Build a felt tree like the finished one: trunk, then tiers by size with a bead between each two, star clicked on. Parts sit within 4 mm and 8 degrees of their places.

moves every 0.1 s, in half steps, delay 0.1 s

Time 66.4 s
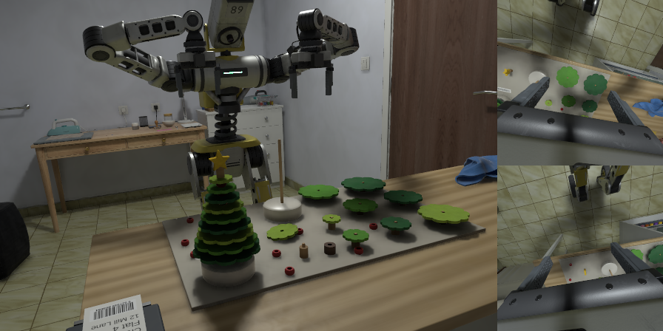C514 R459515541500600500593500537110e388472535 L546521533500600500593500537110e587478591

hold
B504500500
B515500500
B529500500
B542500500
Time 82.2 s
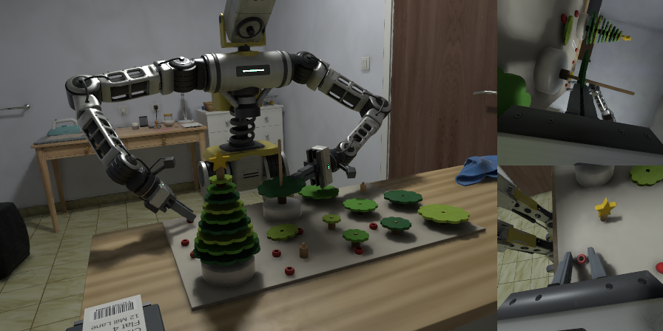C514 R455592477566571526537500407029e383507505 L524574487422517440486402489003e609538573

hold
L500500500502500499500
R500502500500500500483 L500500500502500499540
L500500500500500500540
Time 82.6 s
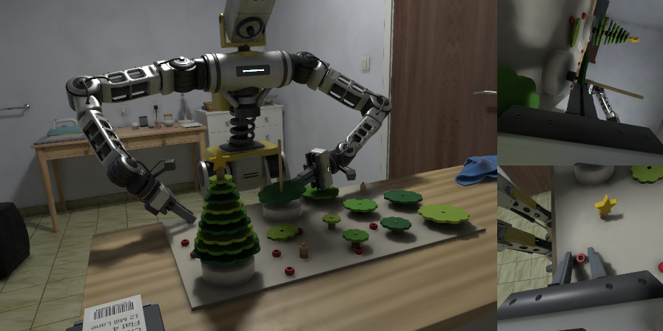C514 R455593477566571526537500407029e384507505 L524576487423521440483402487003e609537571

R500500500 L500500500498500501530
hold
hold
R500500500500500500492
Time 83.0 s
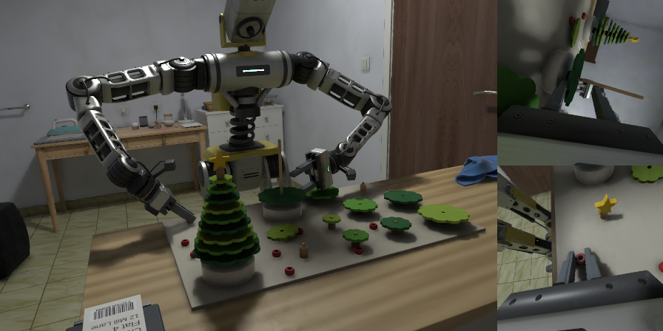C514 R455593477566571526537500407018e384507505 L524576487423521440483402488048e609538572

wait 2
R501472502 L522496517
R507444501 L544488533
R529428501 L555464544
R550426500 L557448548502500499510
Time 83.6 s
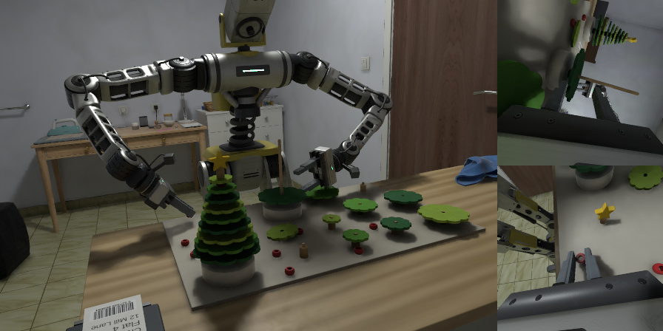C514 R456587477566571526537500407018e382505507 L529575490423521440483402488048e612535576

R567428500 L565464555503498497500
R577432502e513490475 L571490565503494497500
R581434502e521492467 L574508573503492497500e514446579
R581434501 L572514572505494496500e508446570
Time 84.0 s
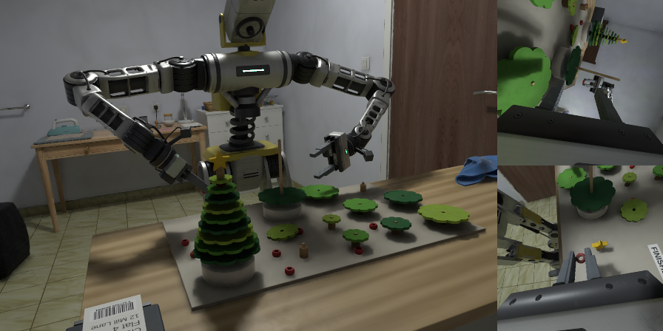C514 R469571477565571526537500407018e383503505 L543568503425523438482403485058e618522591

R580436503 L562514559505496496500
R580434503 L547514545503496497500
R581434501 L525514524
R581434501 L508516508
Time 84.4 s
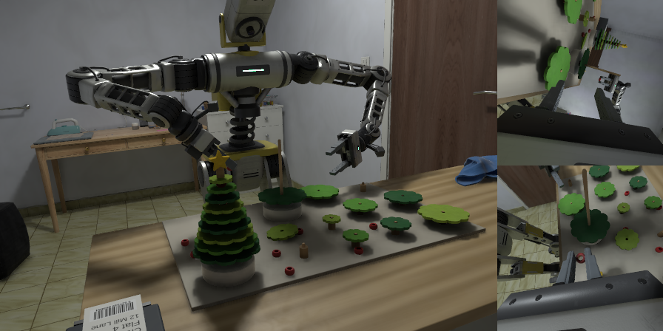C514 R487557478565571526537500407018e389502497 L557571516428527436480404482058e619512604

R579434501 L500512500
R577436502e552476454
R565446501e550472464
R550462500e537484474
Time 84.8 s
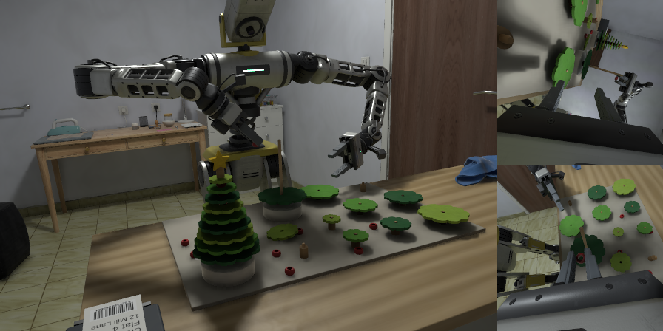C514 R504542478565571526537500407018e400498487 L558573517428527436480404482058e619513604

R529486503e524494485
R512506503
R503510503
hold
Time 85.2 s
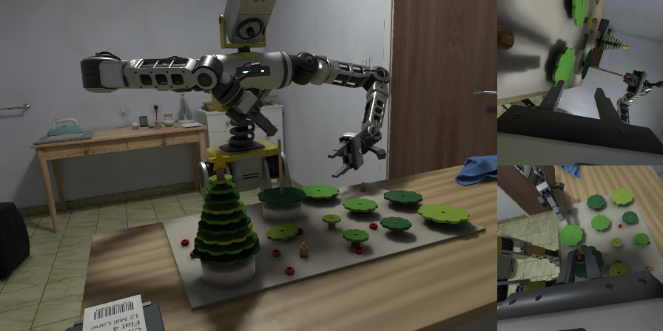C514 R512538478566571526537500407018e406496483 L558573517428528436479404482058e619513604

hold
hold
R510502504 L500512500
R524504510 L500524500
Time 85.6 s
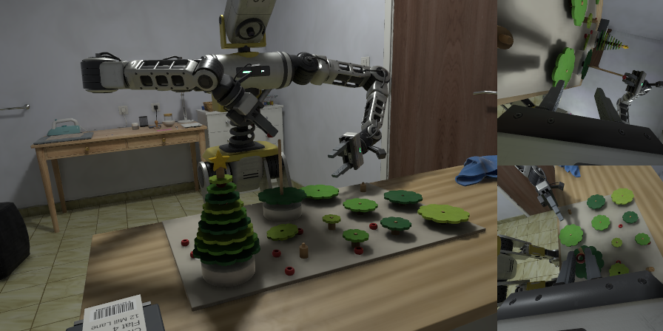C514 R512539479566571526537500407018e406496483 L558573517428528436479404482058e619513604

R526504511 L500528500
R523504508 L500526500
R512510503 L500526500
R503522501 L499526498
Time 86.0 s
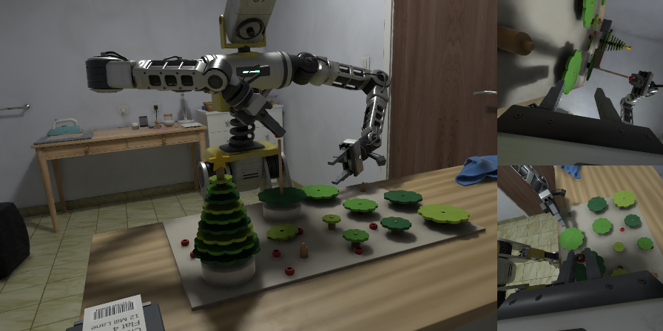C514 R517540481566571526537500407018e410496480 L558579517428527436480404482058e619517603

R500540500 L496524495
R500558500 L491518493
R500576500 L490512491
R500586500 L489506489
